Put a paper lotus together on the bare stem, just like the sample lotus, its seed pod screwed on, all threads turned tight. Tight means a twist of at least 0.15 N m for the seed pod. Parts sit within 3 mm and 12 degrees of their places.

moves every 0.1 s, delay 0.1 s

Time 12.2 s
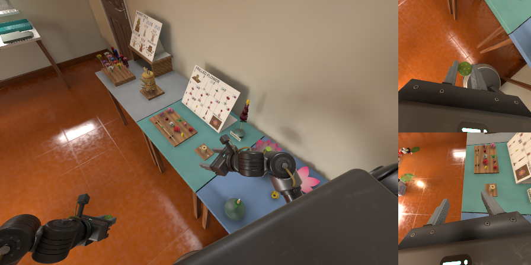C550 R509656344444567549562495578075e581643271 L419672292509590543598499481029e373620216 E476550

R538532463491504492500
R538533462491504491500
R538533462490505492500
R538533463490505492500
R538534463490505492500
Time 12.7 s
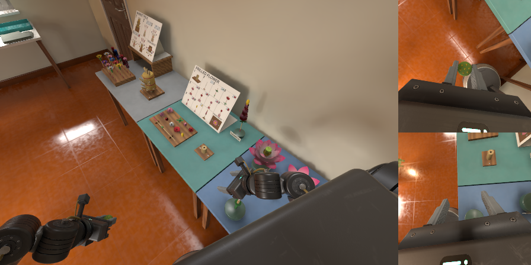C550 R528672326457580541567498574075e594639253 L419672292509590543598499481029e373620216 E476550

R535531466492504492500e504490459
R531528469493504493500e499490463
R523522477494503495500e497493472
R516517484495502496500e497495482
R508510492e498498491
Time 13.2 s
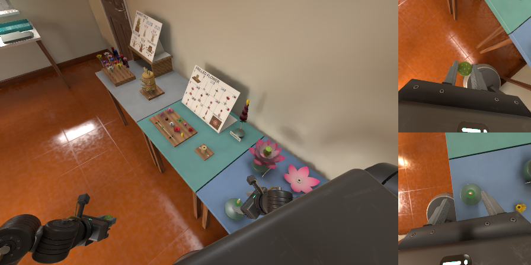C550 R542685312468589533571500570075e597634235 L419672292509590543598500481029e373620216 E476550

hold
hold
hold
hold
R509502504500503500500
R519505510500506500500
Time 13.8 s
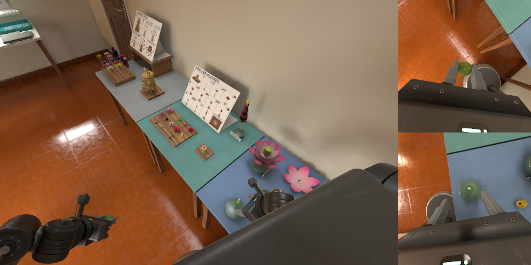C550 R544687310469590531572500570075e596633233 L419672292509590543598500481029e373620216 E476550

R531509516499509500500
R539511521499511500460
R547513524499513499460e510497506
R551514526500514499461e507498506
R551514526500515500500e507499508
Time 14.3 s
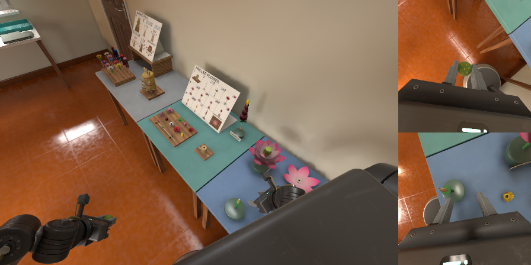C550 R561692319476590535583501556049e601631235 L419672292509590543598500481029e373620216 E476550

R551514525500515500500e509499511
R551514526499515499500e508499514
R552515526499515499500e507500517
R552515526499515499500e507501519
R552515525499515499500e507501520
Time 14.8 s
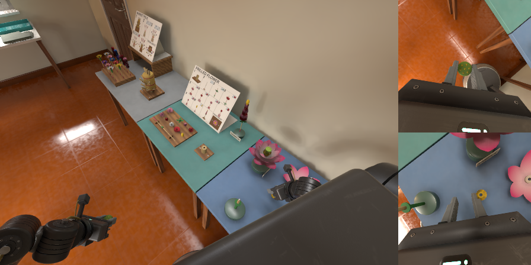C550 R586699332485591539594501534032e605631241 L419672292509590543598500481029e373620216 E476550

R551515525499515499500e507501522
R551515525500515499500e506500524
R551515525500515499500e506500526
R552515525499515499500e506499530
R551516525499515500500e506499533
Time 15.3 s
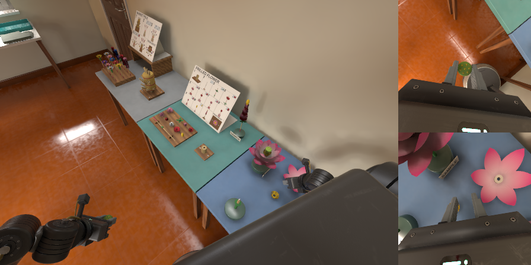C550 R611707345495591540600501510032e608631253 L419672292509590543598500481029e373620216 E476550

R550516525499515500500e506497535
R546515523499514499500e505496534
R539513519499512499500e503496532
R530511514500509499500
R521509510500506499500
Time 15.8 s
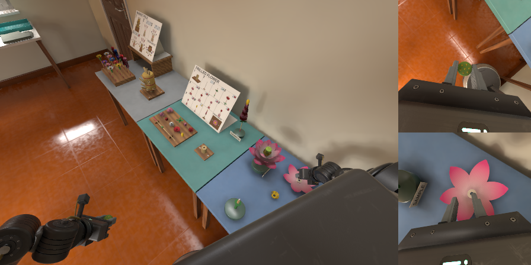C550 R633714355504592539599501487032e611630269 L419672292509590543598500481029e373620216 E476550

R511505505500503499500
hold
R500500500
hold
hold
R499509500
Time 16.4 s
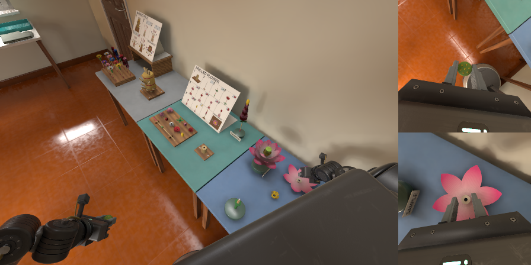C550 R637716357507592539599500483032e611629275 L419672292509590543598500481029e373620216 E476550

R498518499
R498523499
R499521500500501500500
R499517500
R500513500
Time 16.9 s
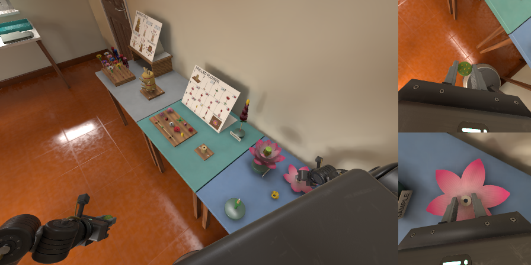C550 R636724357507592539598500482032e609629279 L419672292509590543598500481029e373620216 E476550

R500508499
R500505500
R500502500
hold
hold
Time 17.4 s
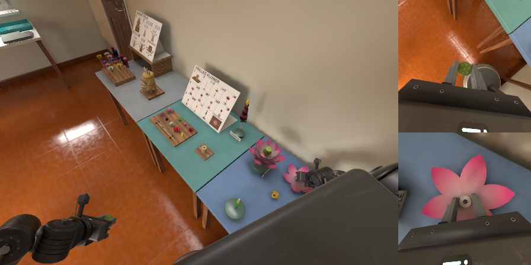C550 R636727357507592539598500482032e608629283 L419672292509590543598500481029e373620216 E476550

R500501500499500500468
hold
hold
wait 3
R500491500500499500500
R499478500500498500500
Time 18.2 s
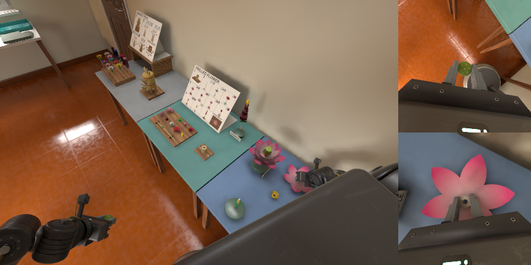C550 R636727357507592538598500482024e608629283 L419672292509590543598500481029e373620216 E476550

R498461499500497500500
R495451498500495500500
R491443496500493500500e516491472
R486441495500493501500e513492476
R480444492500493501500e510493479
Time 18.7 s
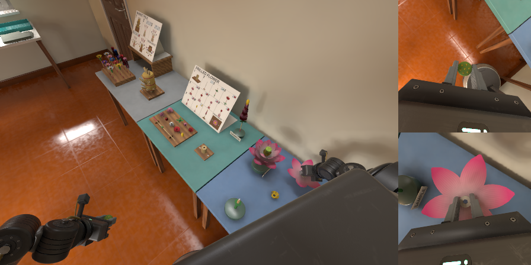C550 R634706356505592539599499490024e614627271 L419672292509590543598500481029e373620216 E476550

R474446490500493501500e509494483
R467452487500493500500e506496486
R461457484500493500500e510491488
R454464482499493500500e519482489
R450471480499493501500e528473492
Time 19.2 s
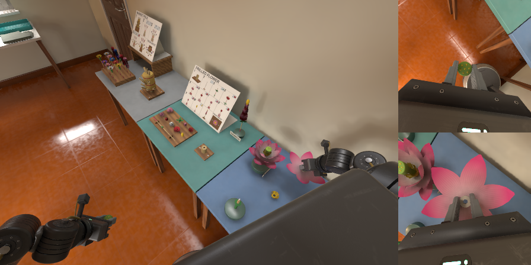C550 R619682350501592540600499501024e618624262 L419672292509590543598500481029e373620216 E476550

R446479479499492501500e531469497
R443486477499492501500e523476501
R442492477499493501500e515484507
R441497476500493501500e506493509
R441501476500493501500
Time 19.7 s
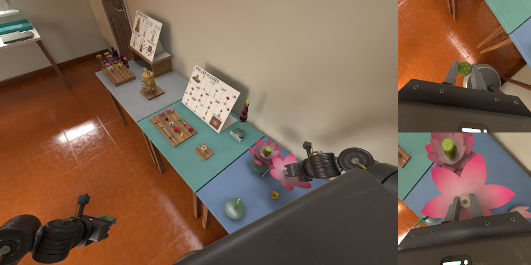C550 R593674340496592539599499512024e629613261 L419672292509590543598500481029e373620216 E476550

R441504477500493501500
R441508477499493501500e487515515
R442511477499493501500e483517513
R444514477499493500500e475526505
R446516477500493501500e465532490
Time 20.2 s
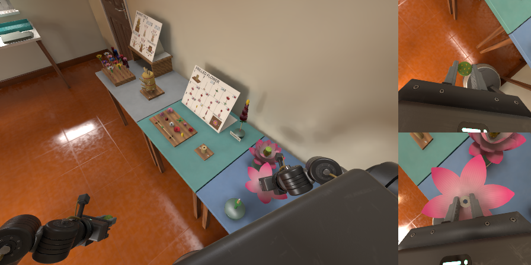C550 R565678328491592538597499524024e625618266 L419672292509590543598500481029e373621216 E476550

R449516479500493500500e460534477
R455516482500494500500e458530460
R466514486500495500500e463521453
R478512490e475511457
R490506495e489504473
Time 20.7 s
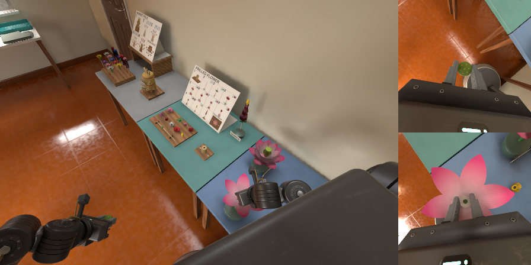C550 R543685320488593536594500533024e607632254 L419672292509590543598499481029e373620216 E476550

Re497500488
hold
hold
hold
R500502500500499500500
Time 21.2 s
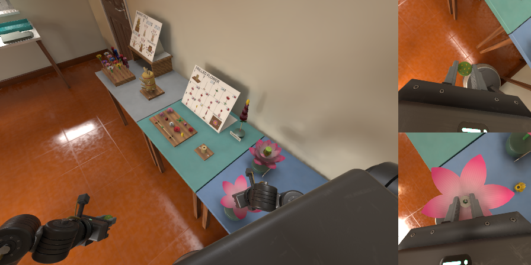C550 R542686319487592536594500534024e603633247 L419672292509590543598500481029e373620216 E476550

R500506500
R501510500e503497493
R501512500e502497491
R501511500e501498494
R501510500501500500500e502499497
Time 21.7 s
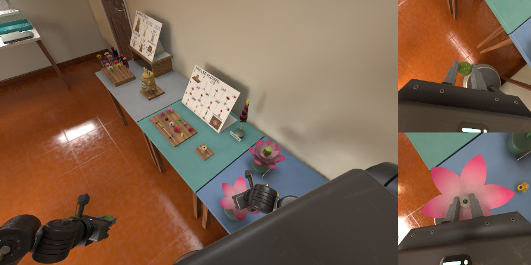C550 R542691319487592536594500535024e604633246 L419672292509590543598500481029e373620216 E476550

R501510500e501500498
R500511500
R500513501
R500515501
R500514500
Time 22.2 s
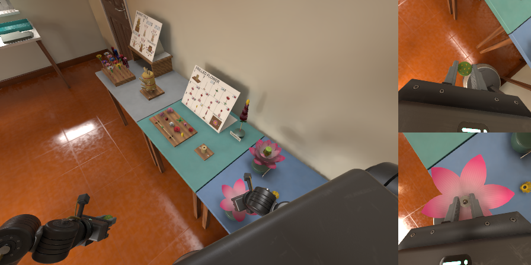C550 R542696319487592536594500535024e604632245 L419672292509590543598500481029e373620216 E476550

R500511500
hold
hold
hold
R500501500500500500510
R500501500500500500508
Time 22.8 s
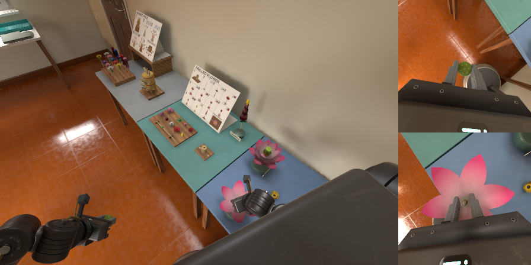C550 R542699319487592537594499534024e604633246 L419672292509590543598500481029e373620216 E476550

hold
hold
R500495500
R500484500
R498471503501498501500e503498500
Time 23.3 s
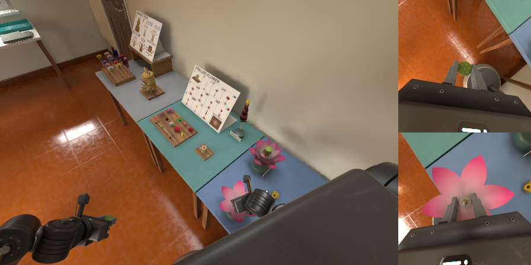C550 R542698319487592537594500535032e604633246 L419672292509590543598500481029e373620216 E476550

R495461507503496503500e506498507
R489458515506492505500e509498520
R482460525509488506500e512497533
R475465533511485508500e510497539
R472468537512484509500e508498541
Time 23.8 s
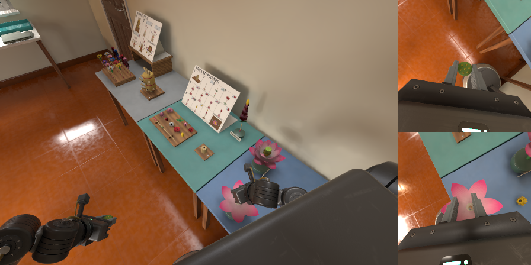C550 R537681326476587543589502546032e607632252 L419672292509590543598500481029e373621216 E476550

R471469537512484509500e505498539
R472470536512485509500
R472470536512485509500
R473471535512485508500
R476475530510487507500
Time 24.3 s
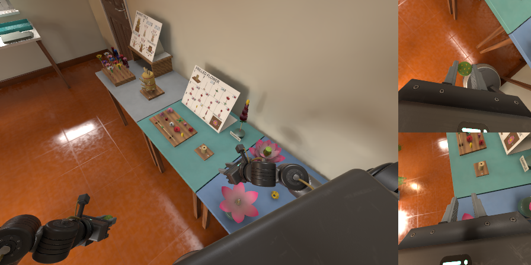C550 R523666343452572550574502567032e609631270 L419672292509590543598500481029e373620216 E476550

R482481524508490506500
R488488515505494504500
hold
hold
hold
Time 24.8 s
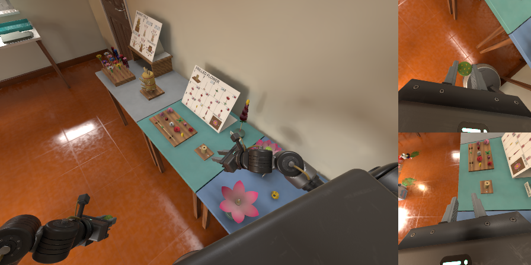C550 R517659352442564550565500576032e607630279 L419672292509590543598500481029e373620216 E476550

hold
B501500501
B510500511
B525501528
R497501503 L498501501 B540502545
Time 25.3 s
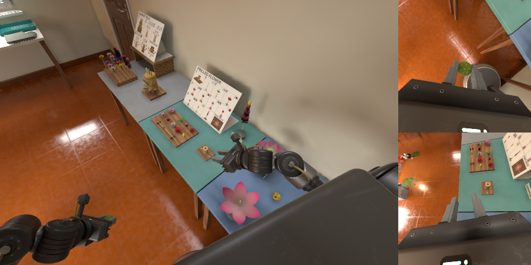C550 R516659352442564550565500576032e607631278 L418672293508590544598500481029e372621218 E476550

B547502553
B549502554
B542502547
B527501531
hold
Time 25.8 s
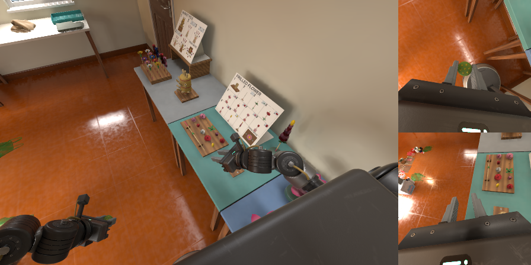C550 R517660351442565550565500576032e610630274 L419673291509590543598499481029e374620214 E476550

R505497494 L504497495
B500500500
B502500503
B504500505
B505500506
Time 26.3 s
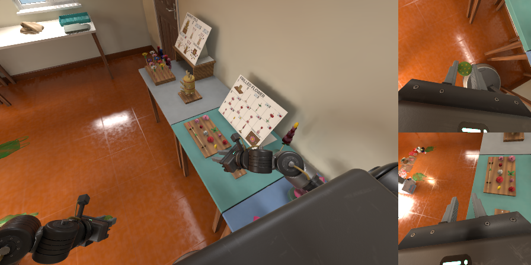C550 R516659352442564550565500576032e607630279 L418672292508590543598500481029e372621216 E476550

B506500507
B506500507
B507500508
B507500508
B508500510
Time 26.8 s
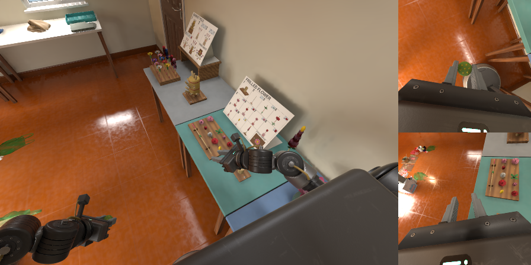C550 R516659352442564550565500576032e607631279 L419672292509590543598500481029e372620216 E476550

B509500510
B510500511
B510500511
B510500512
B511500512
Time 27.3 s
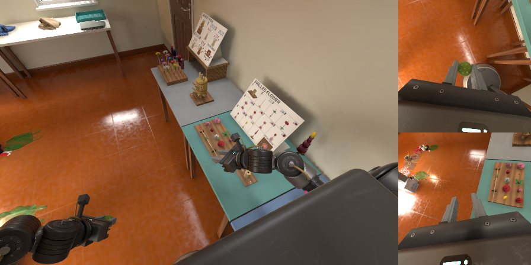C550 R517659352442564550565500576032e608630278 L419672292509590543598500481029e373620216 E476550

B511500512
B511500513
B511500513
B511500513
B511500512
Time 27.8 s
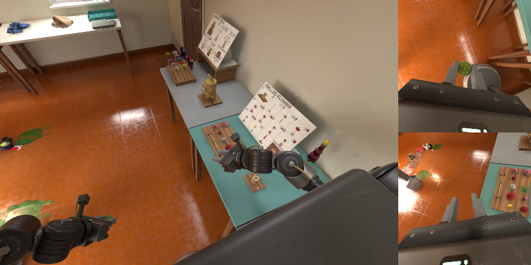C550 R517659352442564550565500576032e608630278 L419672292509590543598500481029e373620216 E476550

B511500512
B511500512
B510500512
B510500511
B509500510
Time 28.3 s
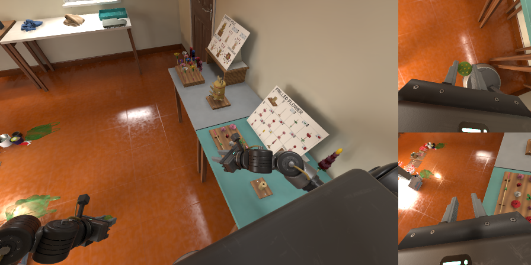C550 R517659352442564550565500576032e608630278 L419672292509590543598499481029e373620216 E476550

L500500500 B508500510
B508500509
B508500508
B507500507
B505500506
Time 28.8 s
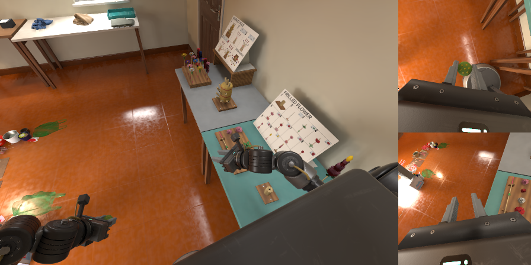C550 R517659352442564550565500576032e608630279 L419672292509590543598500481029e373620216 E476550

B504500505
B504500504
B503500504
hold
hold
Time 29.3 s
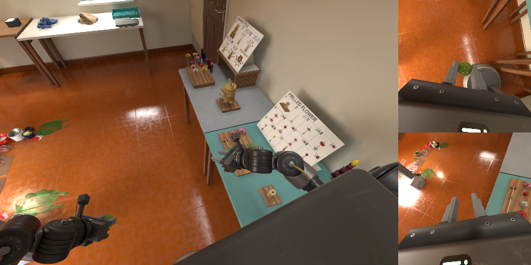C550 R517659352442564550565500576032e607630279 L419672292509590543598500481029e373620216 E476550

hold
hold
hold
hold
hold
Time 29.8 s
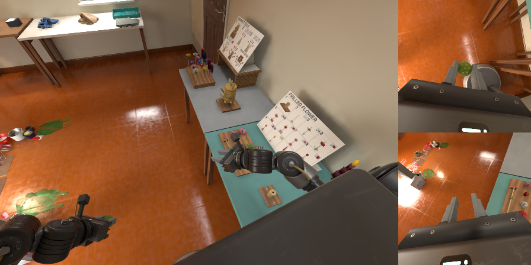C550 R516659352442564550565500576032e607630279 L419672292509590543598500481029e373620216 E476550

hold
hold
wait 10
B500500502
B500500506
B500500510
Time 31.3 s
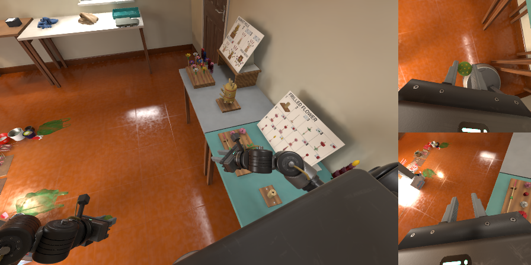C550 R517659352442564550565500576032e607630279 L419672292509590543598500481029e373620216 E476550

B500500511
B500500507
hold
hold
hold
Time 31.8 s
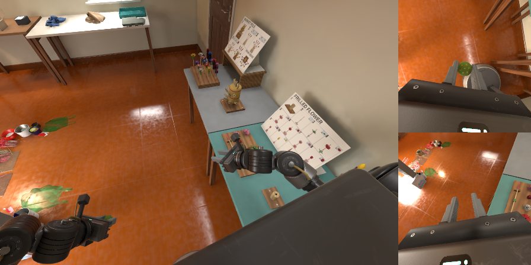C550 R517659352442564550565500576032e608630279 L419673292509590543598499481029e373620216 E476550

hold
hold
hold
hold
hold
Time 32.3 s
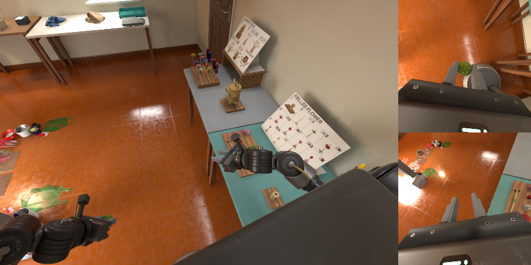C550 R517659352442564550565500576032e607630279 L419672292509590543598500481029e373620216 E476550

hold
hold
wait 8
B494500500
B481500500
B467500500
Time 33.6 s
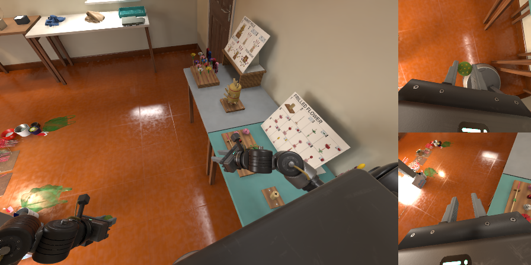C550 R517660351442564550565500576032e608630279 L419673292509590543598499481029e373620215 E476550

B463500500
B470500500
B485500501
B496500508
B501500522
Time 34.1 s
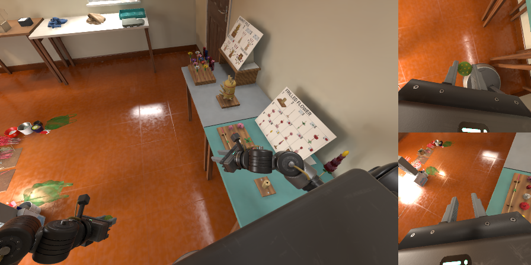C549 R516658353442564551565499576032e606631282 L418672294508589544598500481029e371621219 E476550

B501500539
R499498497 L500499496 B501500553
B500500563
R499498497 B500500570
L499500501 B500500573
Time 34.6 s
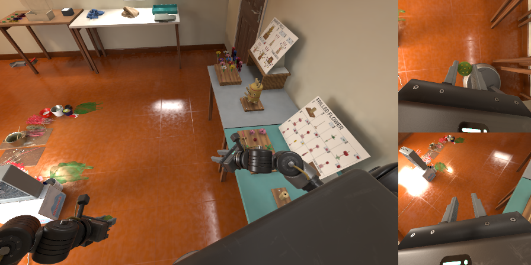C550 R516659352442564550565500576032e608631278 L419672292509590543598500481029e372621220 E476550

B500500571
B500500566
B500500557
B500500545
R501500499 L501500500 B500500530
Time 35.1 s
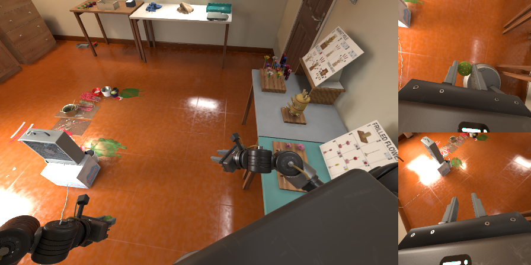C550 R516659352442564550565500576032e608631278 L419672292509590543598499481029e373620218 E476550

B501500513
R503501501 B508500502
L501500502 B523500499
B538500499
B545500499
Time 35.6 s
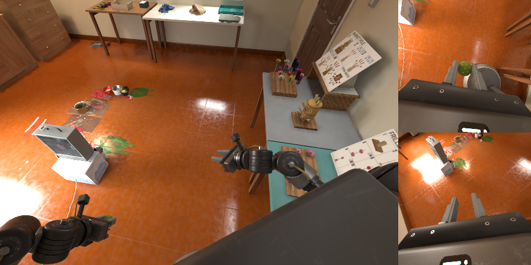C550 R516659353442564551565500576032e607631280 L418672293508589544598500481029e372621216 E476550

R496503506 L497503505 B544500500
B535500500
B518500500
B504500497
B499500492
